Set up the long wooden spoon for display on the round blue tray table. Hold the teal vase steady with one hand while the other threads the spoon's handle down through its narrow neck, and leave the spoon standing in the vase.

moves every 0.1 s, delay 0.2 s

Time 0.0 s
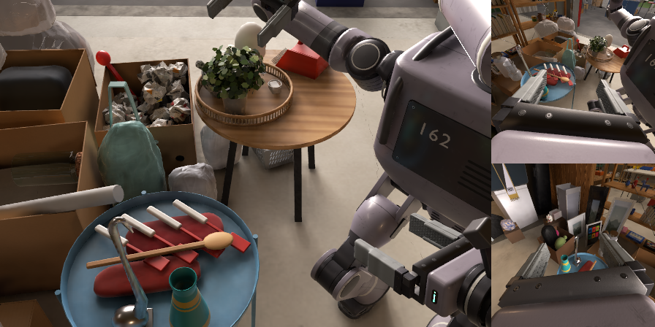C544 R494586427438532428421481559094e515619517 L548622349447532579585511552094e628656309

hold
R499501500
R495503499500501498500
R489507497499503496500
R482513495498505494500
R475520493498506492500
R469526492498508490500
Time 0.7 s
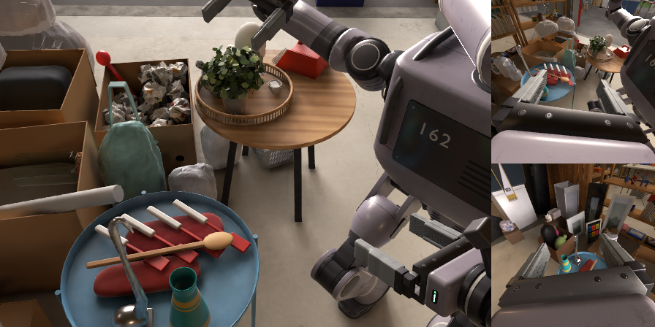C544 R491588426438534429422485561094e515619516 L548622349447532579585511552094e628656309

R464534491498510488500
R462542491498512487500
R461551490499513486500e494509495
R462559490500514486500e494511494
R465566492501514487500e490517490
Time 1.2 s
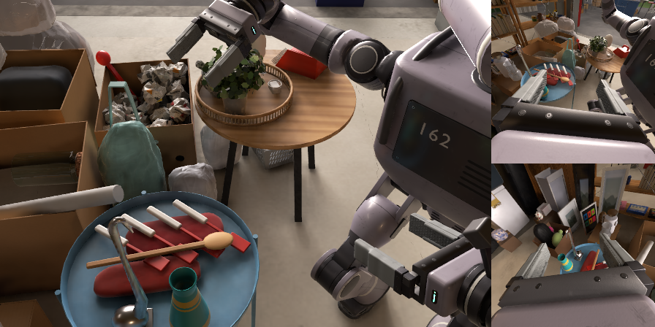C544 R472606421434545440434503575094e510624513 L548622349447532579585511552094e628656309

R470573493502514489500e491519490
R475579495503513490500e493516491
R482580497504512491500e494515491
R489581500505511492500e495517491
R496580502506510493500e495517490
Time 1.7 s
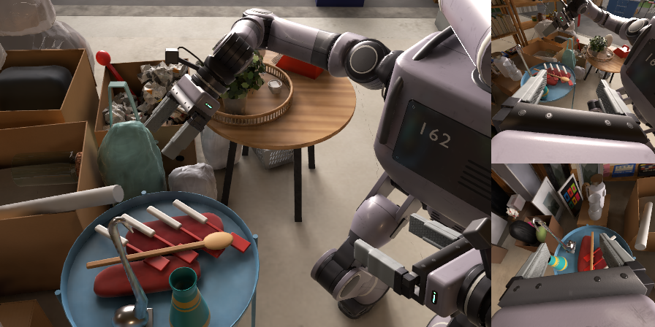C544 R455645417433562458456513589094e506632508 L548623349447532579585511552094e628656309

R503576503506508495500e496516491
R508571504506506496500e497516491
R511563506506504497500e498513493
R514557507505502498500e499512493
R515549506504501498500e500511496
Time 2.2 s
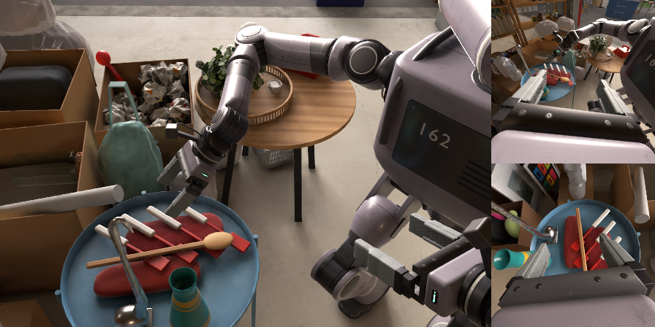C544 R455686419435572476472506596094e504641503 L548622349447532579585511552094e628656309

R514539506503501498500e501511497
R512530505503500499500e500507497
R509522504
R505511501501500499500
R503505501
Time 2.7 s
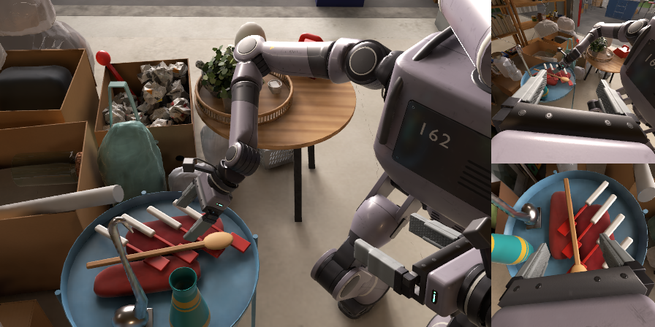C544 R462709422436575482473500596094e504647501 L548622349447532579585511552094e628656309

hold
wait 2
R497502499500500500460
R494505498500500500460
R490509497500500501460
R487513496
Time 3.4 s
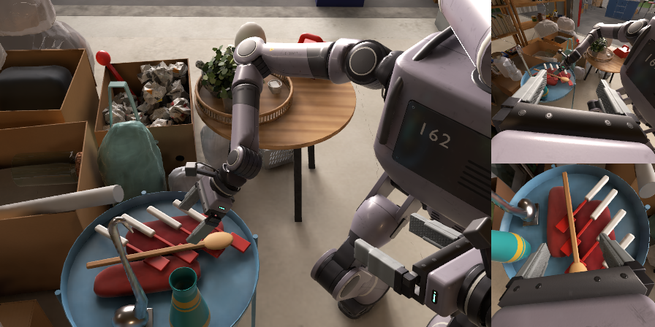C544 R463711422437576483473500596094e504648500 L548622349447532579585511552094e628656309

R485516496500501500500
R484517496500501500462
R484516495
R484516495500501500500
R485515496
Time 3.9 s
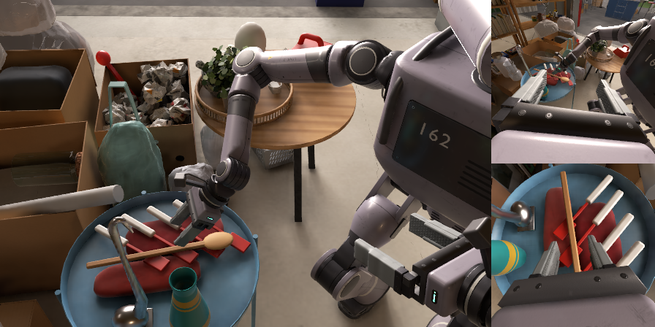C544 R456718420436575483474500597054e503653496 L548622349447532579585511552094e628656309

R487515497
R491514498
R494513498499500500467
R496510499
R498507500
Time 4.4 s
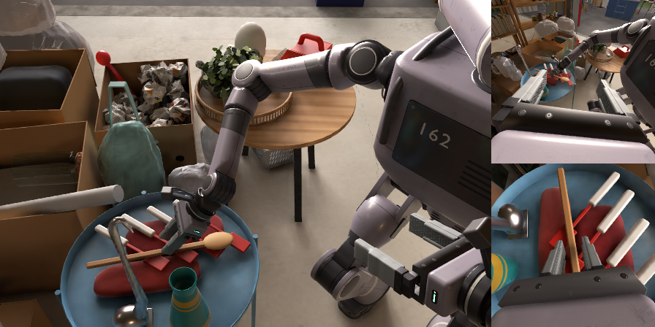C544 R448727418436576484475500597033e503658490 L548622349447532579585511552094e628656309

R500508500
hold
hold
hold
R501506501
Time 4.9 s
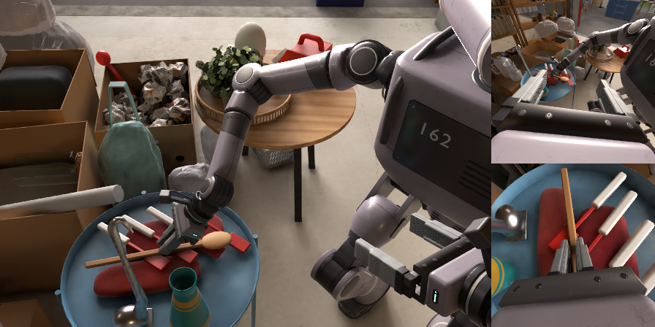C544 R447728417436575483475500597015e503659489 L548622349447532579585512552094e628656309

hold
hold
hold
R501501501
R501496501
R503484501500500498500
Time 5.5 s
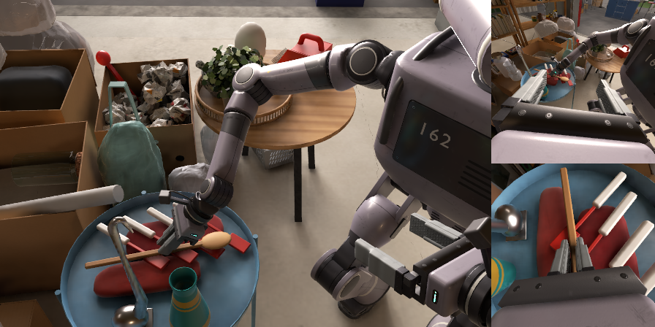C544 R447729417436575483475501597015e503659489 L548622349447532579585511552094e628656309

R505471500497500496500
R509462501494499492500
R513457501492499489500
R516454501491499487500
R517452501490498485500
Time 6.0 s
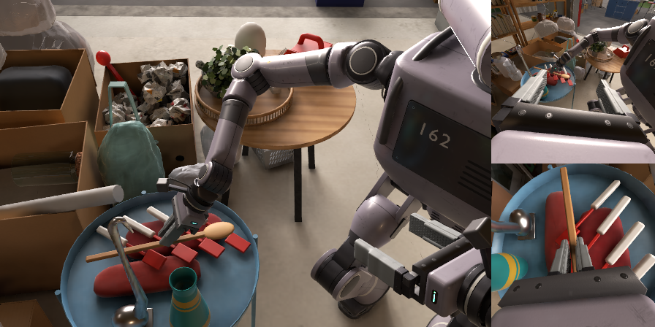C544 R449718418441578480475506597015e503653494 L548622349447532579585511552094e628656309

R518451501489498484500 L500500501
R519451501488498484500 L499500502499499501460
R519451501488498484500 L496499508497498502460
R519450501489498484500 L492497515495496504460
R518450501489498484500 L487495523492493507500
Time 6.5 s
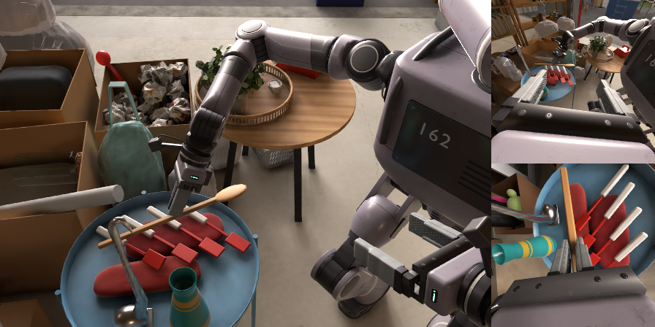C544 R459692418465586462477531592015e505636506 L548622349447532578584512552094e628656309

R518449501489498484500 L484494529489491509500
R518450501489498484500 L482493532488490510481
R518450500488498484500 L482493533488490510500
R520452496488498484500 L482492534488490510500
R521455491489498484500 L482492533487489511500
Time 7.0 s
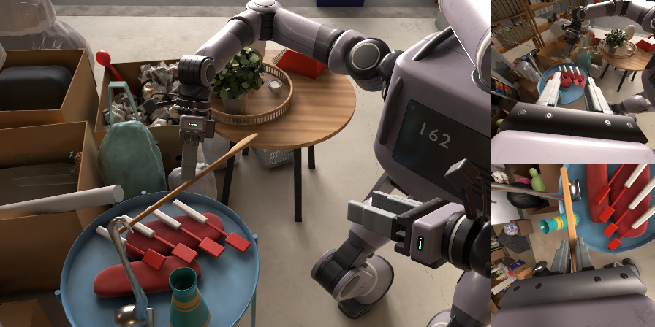C544 R469665419492582444486555583015e510627512 L540620362433536565574532559046e623653309

R524459482489498483500 L481491534487489511500
R526464474489498484500 L482491533488490510500
R527468468489498484500 L482491533488490510500e468483520
R528470464489498484500e485510483 L482491533487489511500
R528471464488498485500e487509481 L483491532488489511500
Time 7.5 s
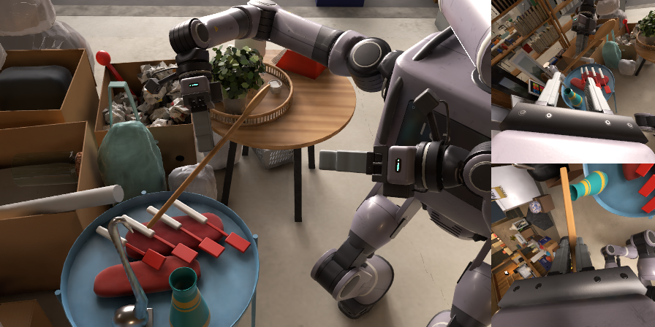C544 R482642412518567428503573569015e508628510 L530615381416535541554558561046e610642314

R527471465489499486500e487510480 L484491530488490510500
R521477472491499487500e490510483 L487492525490492508500
R515483480493499491500e493506487 L490494518493494506500
R509490488496500495500 L495497511496497504500
R504496495498500498500 L498499504
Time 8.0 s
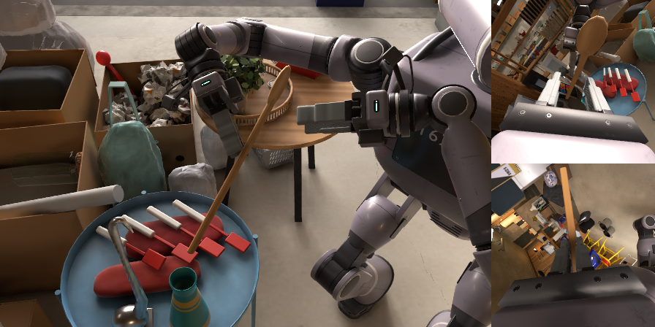C544 R496626394536545418522581554015e501633499 L521611397405525518531579553046e594632328

R501499499
R500500500 L500500500500500500500
L500500500
hold
L499500500
L495501501
L490504501
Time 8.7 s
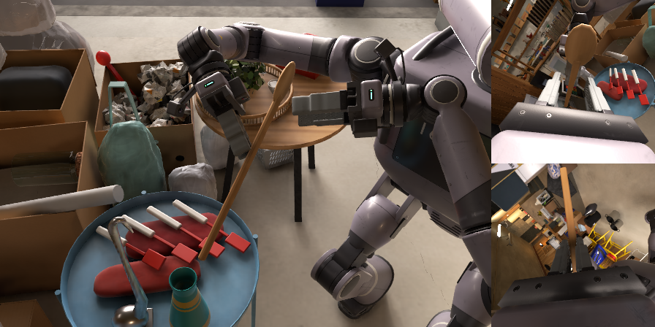C544 R499624391538540417526582551015e500634497 L520610400404522514527582551046e592630331

L482507501
L476509501
L474509502
L477507502500500500460e496498506
L483505502500500500460e498492503
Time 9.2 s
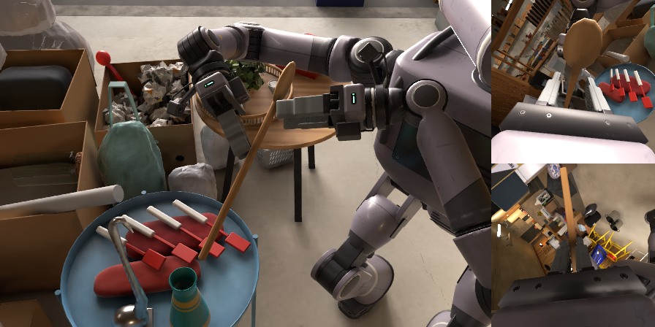C544 R499624391538540417526582551015e500634497 L512612400404523514527582551046e590631333

L489503501500500500460e499490501
L495501501e500493499
Re499501498 L498501500500500500460
L500499499500500501480
hold
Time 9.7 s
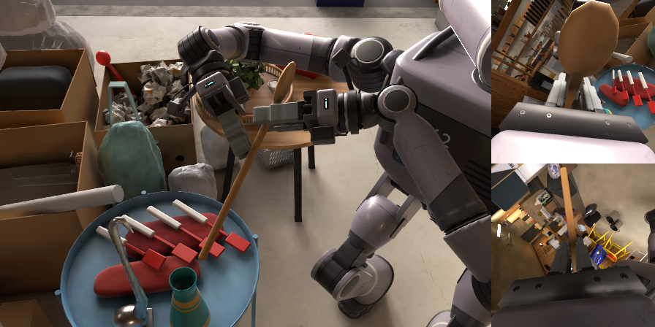C544 R499624391538540417526582551015e500635497 L504615401404523514527582551020e589629335

hold
hold
hold
R500500500500500499521
hold
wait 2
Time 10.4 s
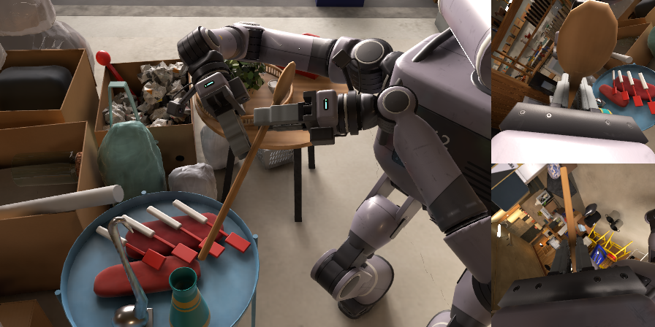C544 R499624391538540417526582551015e500634497 L504615401404522515527582551019e589629334

hold
hold
R499500501
R498498504
R496496508500500501536
R493496513500499502500 L500499500
